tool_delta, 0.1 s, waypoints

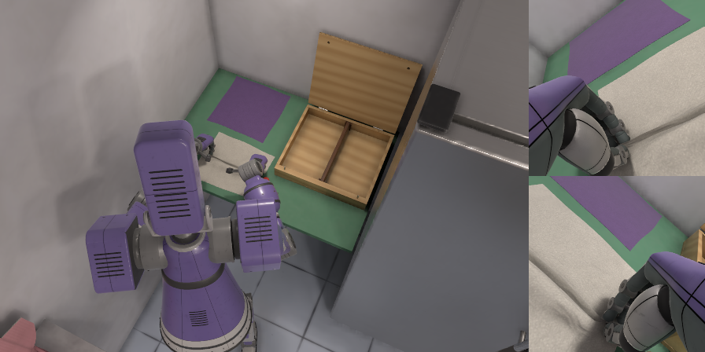R -67 1672 926, -1 100 -2, 26 2 96, 2, tips 16 39 122, 23 52 125, 6 59 124, -10 43 56. L -261 1673 1017, 0 100 -1, -36 -1 -93, 0, tips 16 -41 122, 23 -55 124, 6 -54 123, -10 -43 56. Base. Camera 1687, -2 88 48, 100 2 0

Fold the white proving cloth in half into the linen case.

R500500499500500500498t500505498i499495499m500498499r500500501 L500501500501500500501t500497499i499504499m500500500r500500500 B500500500
